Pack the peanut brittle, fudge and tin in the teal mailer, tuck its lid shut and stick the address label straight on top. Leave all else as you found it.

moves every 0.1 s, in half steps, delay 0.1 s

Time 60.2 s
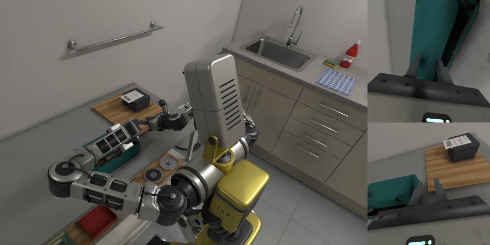C540 R476699480430548552561502579028e564657503 L446705439452579538561562451040e437655356

L511514492497500495500
L516510488488500486507
R500500500 L516510488487500482500
L514512490487500482511
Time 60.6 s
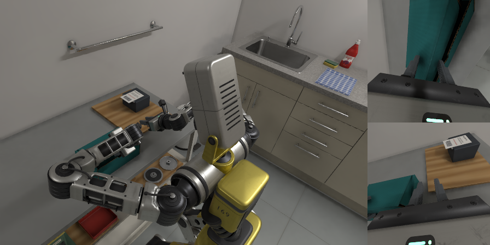C540 R476699480430548552561502579028e564657503 L449708437455581536564558449049e437656356

L514518490485500482500
L511522492488500486509
L509524493
L505526495498500498500
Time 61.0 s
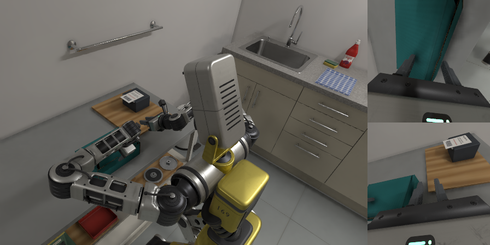C540 R476699480430548552561502579028e564657503 L451711435464589529569546445067e437657357

L505526497
L502524498
L500522498
L500518498
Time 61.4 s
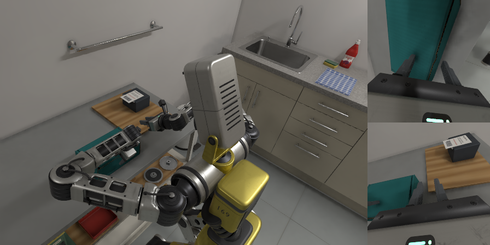C540 R476699480430548552561502579028e564657503 L452716435464589529569546444067e437659357

L500516500
L500512500
hold
hold
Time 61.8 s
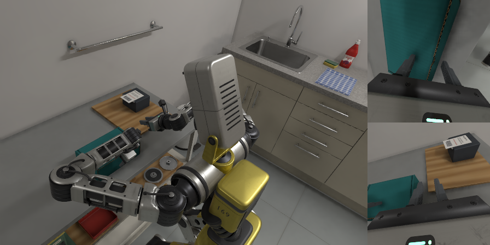C540 R476699480430548552561502579028e564657503 L452719435464589529569546444067e436661357

hold
hold
hold
R498502502
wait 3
L505480497
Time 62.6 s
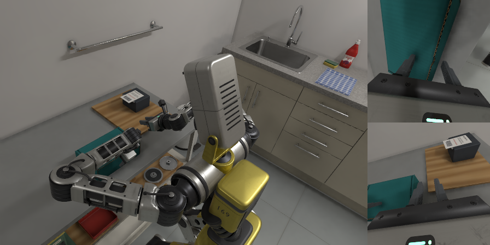C540 R476699481430548552561502579028e564657503 L452719435464589529569546444067e436661357

L509456493498500498460
L505434493503494492460
L499432492506490487467
L488454496507484479500
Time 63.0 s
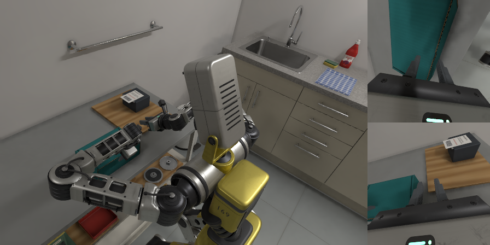C540 R476699481430548552561502579028e564657503 L453710434466590529571544446027e437657355

L478482499508480473500e499500469
L473496502510478471500e499506469
L473496504512478474500
L473498504512478474500
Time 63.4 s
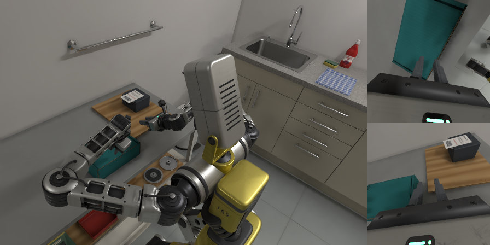C540 R476699481430548552561502580028e564657503 L449704433479593530585533459024e436656349

L471500504510478471500
L471498504510478471500
L473498502510478471500
L473496504512478472500
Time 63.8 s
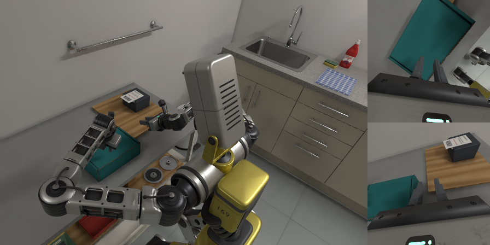C540 R476699481430548552561502579028e564657503 L443704434494593535596515477024e436659344

L471496504512478472500
L471496504510478473500
L473498504510478473500
L473496504510478471500
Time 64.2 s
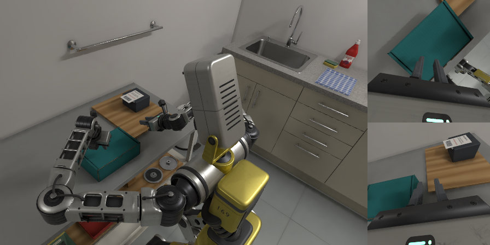C540 R476699481430548552561502579028e564657503 L437703435507590543600495494024e436663340

L471496504510478471500
L471496506512478474500
L471496506512476474500
L469494503510476471500
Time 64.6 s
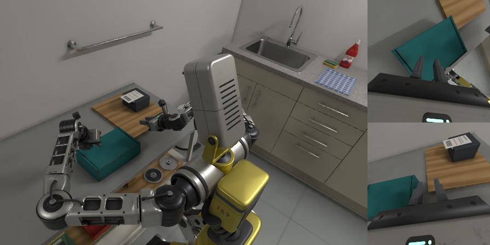C540 R476699481430548552561502579028e564657503 L431702436518584552596474509024e436666338

L471496504510478471500
L471494506512478472500
L469494505510478471500
L469494505510478473500
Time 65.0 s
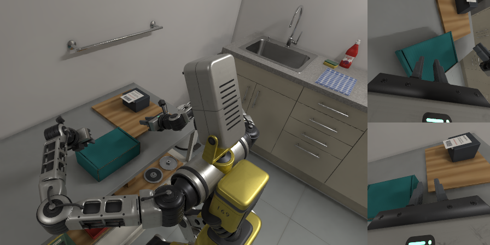C540 R476699481430548552561502579028e564657503 L424701437526574562585452522024e437669336

L471494506512478474500
L469494503512478472500
L467494505510478471500
L467496505510478471500
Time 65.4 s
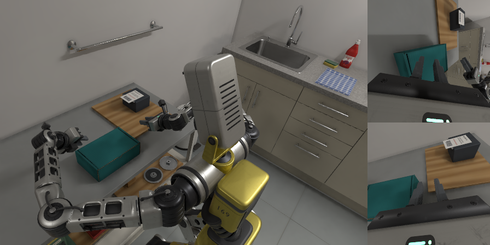C540 R476699481430548552561502579028e564657503 L418699438529562572568433530024e437672336

L469494505510478473500
L467494503510478473500
L467492505512478472500
L467494505512478472500
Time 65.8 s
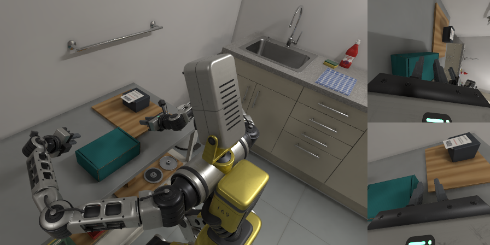C540 R476699481430548552561502579028e564657503 L410698439529551581546418535024e437675337

L465494505510478473500
L465494503510478473500
L467494503510478473500
L473496502510482477500
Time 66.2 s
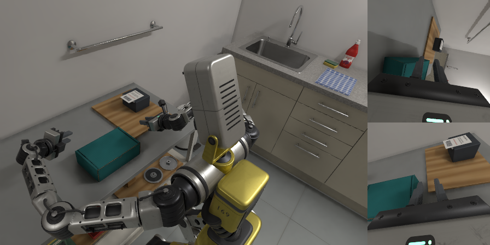C540 R476699481430548552561502579028e564657503 L403697440524538589521408533024e438678337

L482496501506488485500
L492498501503494492500
hold
hold
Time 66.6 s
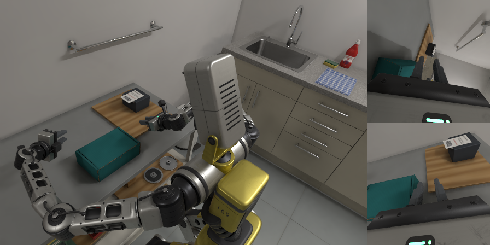C540 R476699481430548552561502579028e564657503 L399696441519531593506405530024e438680338

B500500499
B500500491
B500500475
R502500502 L501500504 B500500459
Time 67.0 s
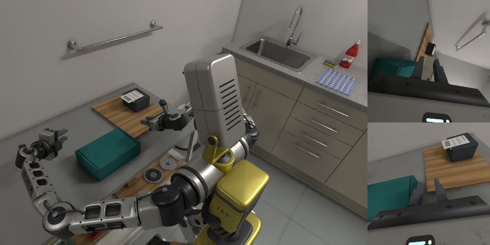C540 R478699482431548554562502578028e565657502 L400696444521531593507405530024e437680339

B500500446
B500500438
R502500500 L500500502 B500500435
B500500438
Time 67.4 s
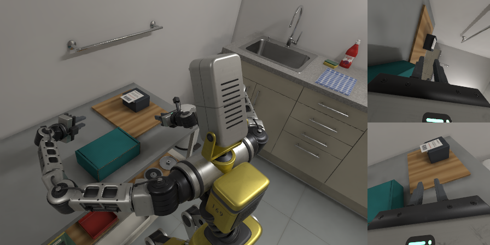C540 R497699494441548565575502567028e584657500 L413696470536531588512405528024e432680358

B500500446
B500500458
R498500500 L498500498 B500500475
L499500496 B502500489
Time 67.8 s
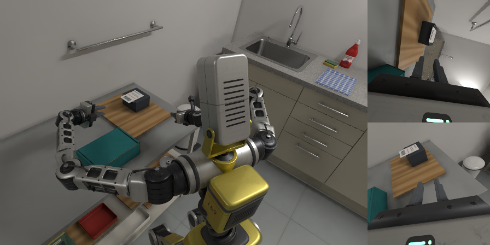C540 R515699502451548573584502555028e604657493 L428696491549531581516405526024e430680379

R496500497 L497500495 B512500486
R498500500 B528499469
L501504506 B540498453
R501504506 L503504507 B545498448
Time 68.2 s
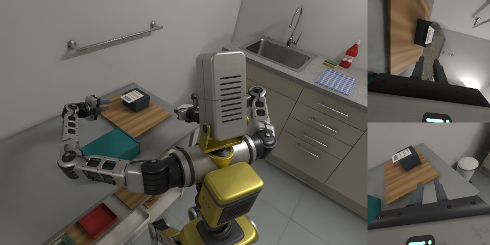C540 R519699511457548576587502549028e607657495 L432696506555531578518405525024e428680391

R502500500 B540499454
B527499468
B510500487
R499496496 L499496494
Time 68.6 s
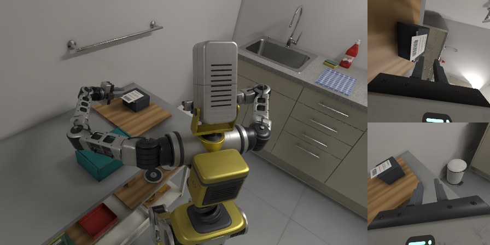C540 R529699529466548581593502538028e616658502 L442696534564531570521405523024e423680424

hold
hold
hold
hold
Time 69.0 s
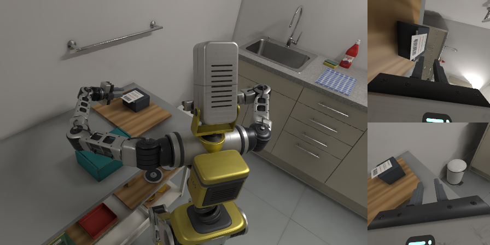C540 R528699528466548581592502538028e615657502 L441696532564531571521405523024e423680423

hold
hold
Le496482499
Le494472501
Le494470499
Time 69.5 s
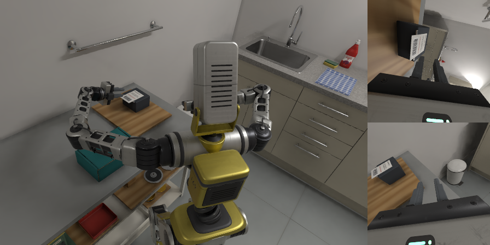C540 R528699528466548581592502538028e615657502 L442696533564531571521405523024e423678423

Le496474501
Le496470499
Le498472502
Le499474504
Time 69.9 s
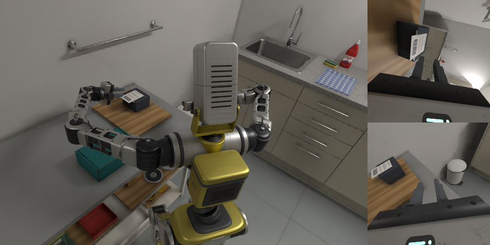C540 R528699528466548581592502538028e615658502 L441696532564531571521405523024e422672424

hold
Le500488502
hold
hold
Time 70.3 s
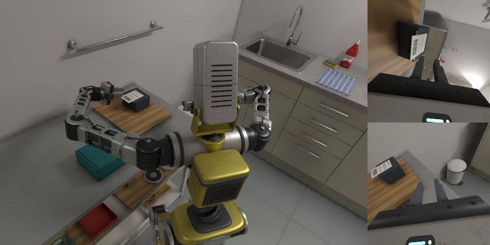C540 R528699528466548581592502538028e615657502 L441696532564531571521405523024e422668424

hold
hold
L489500492500498500500
L480500485500496500500
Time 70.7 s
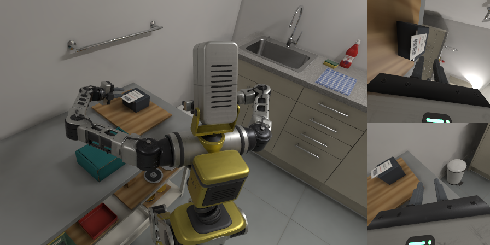C540 R528699528466548581592502538028e615658502 L441696532564531571521405523024e422668424

L478500483500494500500
L482500485
L489498490
hold
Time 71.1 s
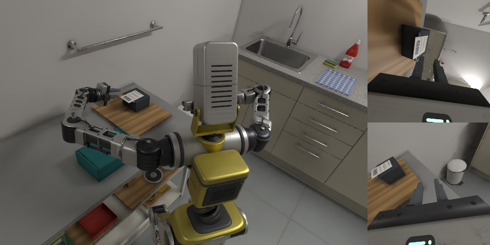C540 R528699528466548581592502538028e615658502 L437696529561531573520405523024e420667420

L500500500
hold
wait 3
L500512502505498495500
L502526502512498490500
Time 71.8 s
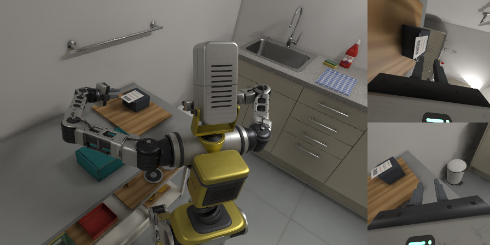C540 R528699528466548581592502538028e615658502 L437696529561530573519405523024e420667420

L504542503518500485500
L503550505523502481500
L503550507523500481500
L505542507521498483500
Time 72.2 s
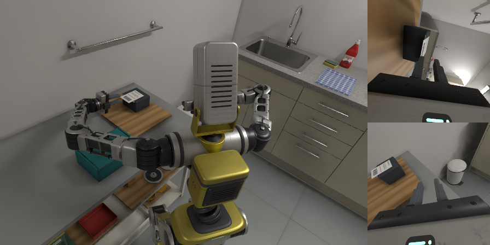C540 R528699528466548581592502538028e615658502 L437705530564512576507401509024e422678421

L512528514514500490500
L519516523509500495500
L522506528
L522504528
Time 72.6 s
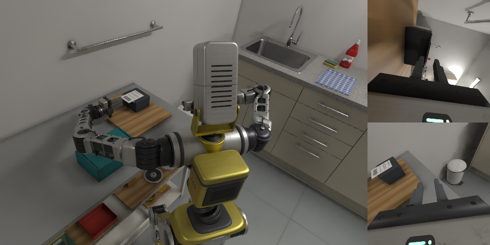C540 R528699528466548581592502538028e615658502 L441711533564500577500400500024e426687426

L522500528
L520500525
L512500514
hold
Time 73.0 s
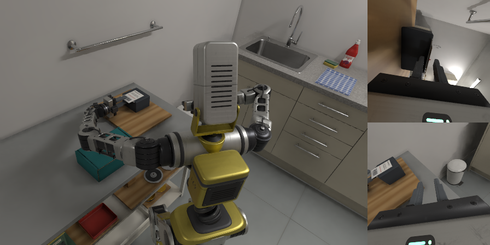C540 R528699528466548581592502538028e615658502 L445711539564500577500400500024e429688431

hold
hold
L500502500500500500476
hold
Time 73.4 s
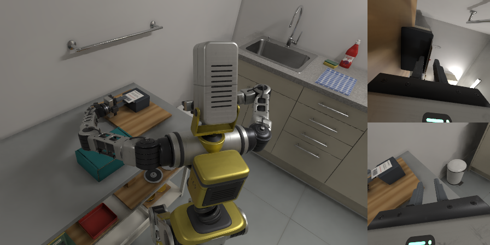C540 R528699528466548581592502538028e615658502 L445711539564500577500400500019e430688431

L500500502
hold
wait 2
R487500492498494498472 L495494495
R474500482497486495500 L491488491
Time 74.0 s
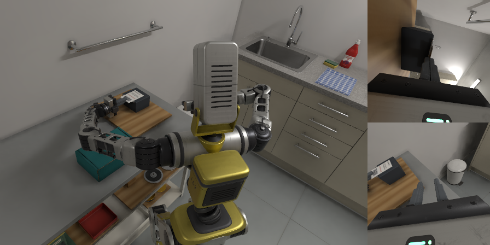C540 R528699528466548581592502538028e615658502 L445711539564500577500400500000e430688431

R460498472497476493500 L488484486
R450498466495470491500 L492482489
R445498463495468491500e477480503 L493468491
R443496459495468491500 L494454489
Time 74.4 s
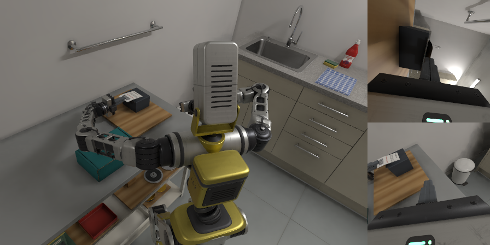C540 R520699522456552573585499552000e612656503 L443708537564500577500400500000e427687429

R444498457495468491500 L493446479
R443498459493466491500 L493448467500502500500
R445498459493466491500e474480500 L495462439500506500500e471470439
R445498459495468491500 L499478411500510500500e471474421
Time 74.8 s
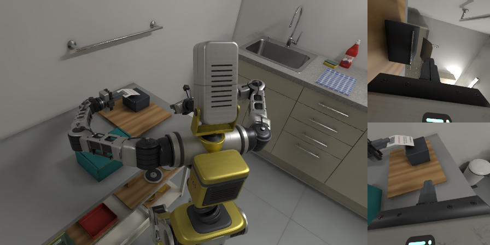C540 R507698514443559558569496572000e606653504 L442697532564500576500400500000e423681422

R445498459495468491500 L497488398500510498500e477480412
R447498460493466491500 L497492396500510498500
R447498460493466491500 L500492395500510500500
R448496458495468491500 L500490395500510500500
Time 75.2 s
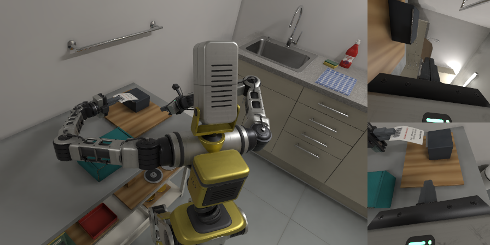C540 R495698505435565540549495587000e599648503 L441694511569500572500400500000e417676403

R450498458495468491500 L500492395500512500500
R451498460495468491500 L499494401500512500500
R462498470497476493500e465488493 L500494421
R475498478497484495500e475490494 L500496443500506500500
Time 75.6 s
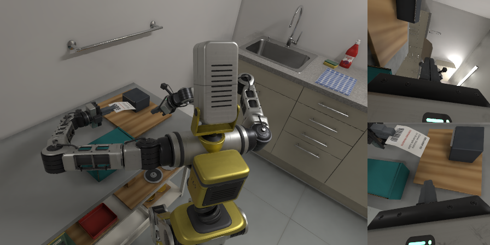C540 R484697496433571521526496596000e590646503 L440692489574500567500400501000e417670385

R487500490498490498500 L501498470
hold
R500502500
L500500500
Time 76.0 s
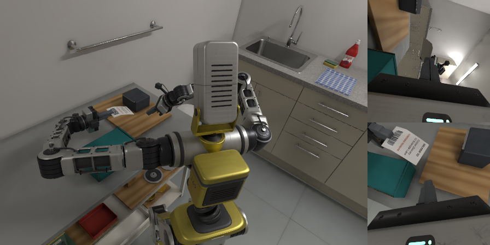C540 R480697494433572514518497598000e586645502 L440691481576501565500400501000e417668380

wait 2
R500500498
R502500498
hold
R500500500
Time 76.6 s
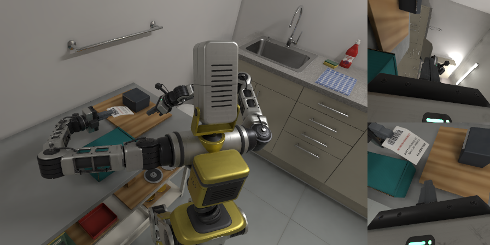C540 R480697493433572514518497598000e586645502 L440691481576501565500400501000e417668380

hold
hold
B500500504
B500500516
B500500533
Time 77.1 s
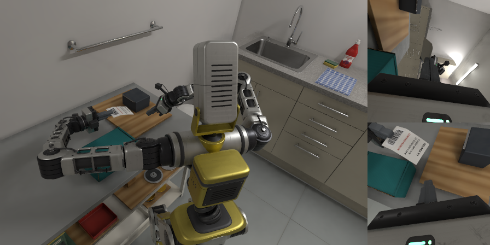C540 R480697493432572514517497598000e586645502 L439691480575501566500400501000e417668379

R498500498 L498500498 B499500549
B499500559
L498500498 B500500564
B501500565
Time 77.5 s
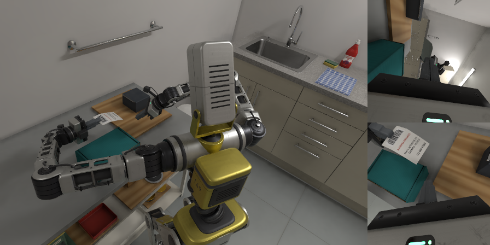C540 R466697481431572503502497600000e572645506 L428691462564501577500400501000e422668362

L500500500 B500500560
B500500549
B500500535
B500500518
